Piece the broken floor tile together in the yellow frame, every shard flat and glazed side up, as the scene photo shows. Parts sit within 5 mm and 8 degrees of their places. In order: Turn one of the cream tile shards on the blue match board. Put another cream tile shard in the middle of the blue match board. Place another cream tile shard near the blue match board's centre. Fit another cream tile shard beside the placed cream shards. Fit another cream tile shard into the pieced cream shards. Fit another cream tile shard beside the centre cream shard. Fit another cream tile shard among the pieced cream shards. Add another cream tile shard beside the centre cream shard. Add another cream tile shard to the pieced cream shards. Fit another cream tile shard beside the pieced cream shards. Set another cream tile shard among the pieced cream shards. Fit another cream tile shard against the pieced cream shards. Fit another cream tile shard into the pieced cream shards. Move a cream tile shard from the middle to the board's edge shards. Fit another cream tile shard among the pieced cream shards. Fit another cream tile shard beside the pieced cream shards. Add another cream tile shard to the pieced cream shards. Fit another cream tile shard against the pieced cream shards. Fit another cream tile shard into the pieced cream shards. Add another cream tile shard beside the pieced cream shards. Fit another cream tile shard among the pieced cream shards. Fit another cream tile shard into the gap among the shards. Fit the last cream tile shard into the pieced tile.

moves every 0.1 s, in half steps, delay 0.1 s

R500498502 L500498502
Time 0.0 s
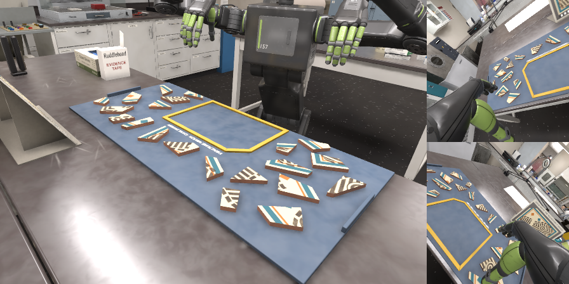C530 R495543487500600501452501413096t515488623i521606624m504606625r487607622l472604602e458518563 L583542440499600500548500588096t515512623i521394624m504394625r487393622l472396602e660532471

B503503495
B511510483
B523518467
B533526452
B541533441
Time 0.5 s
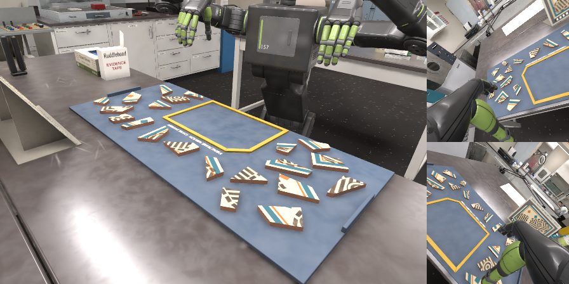C530 R491542487500600500445500416096t515488623i521606624m504606625r487607622l472604602e458518562 L575541433499600500554501584096t515512623i521394624m504394625r487393622l472396602e655532461

L500504490 B545536436
B546536434
B543533437
B538530444
B531524455
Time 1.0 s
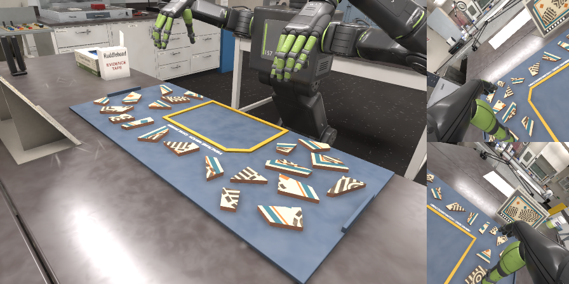C530 R474543478500600501427501432096t515488623i521606624m504606625r487607622l472604602e462518562 L543543405500600501573499569096t515512623i521394624m504394625r487393622l472396602e629532416

B521516470
R504496508 B509508486
hold
hold
hold
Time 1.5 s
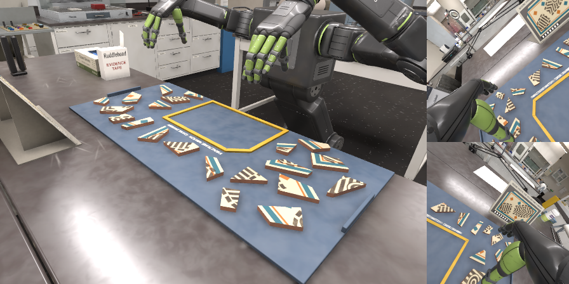C530 R469543478500600500422501438096t515488623i521606624m504606625r487607622l472604602e463518562 L532542400500600501578500563096t515512623i521394624m504394625r487393622l472396602e615532400

hold
hold
hold
hold
hold
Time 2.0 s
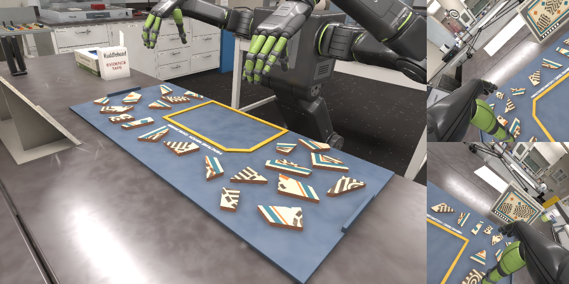C530 R469543477501600501422501438096t515488623i521606624m504606625r487607622l472604602e463518561 L532543400500600501578499563096t515512623i521394624m504394625r487393622l472396602e615532400

hold
hold
Li499500500m500504500
Li498500500m500524497r500516501l500505502
Li496500500m501550480r500543492l502529507
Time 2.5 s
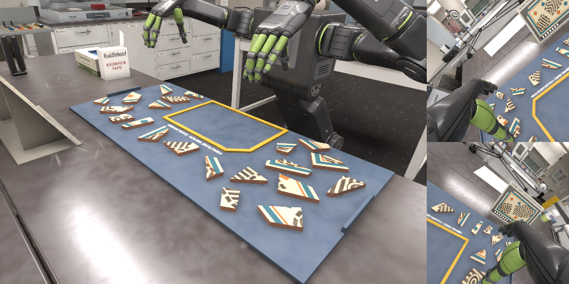C530 R469543478501600501422501438096t515488623i521606624m504606625r487607622l472604602e463518561 L532542400500600501578500563096t515512623i520394624m504397625r487394622l472396602e615532400

Li495500500m502553457r502561465l506557491
Lm502532458r503546448l507557463
Lm501511476r502519460l504530455
Lm500502493l500506469
Lm500501495r500500496l500500491
